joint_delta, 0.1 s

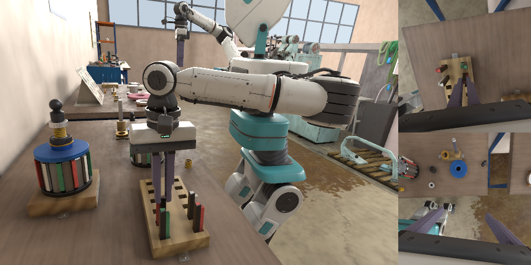R joints -8 126 36 96 -49 107 -153, 350 -368 349, 0 0 -100, 0 -100 0, 128. L joints 110 73 -106 93 -84 93 -60, 442 453 108, 0 0 -100, 98 18 0, 12. Torso joints 342. Base. Camera 446 897 419, -16 -93 -33, -99 15 6

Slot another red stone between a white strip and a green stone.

R500499500500500500500500 L505499504499502509500495 B500500500
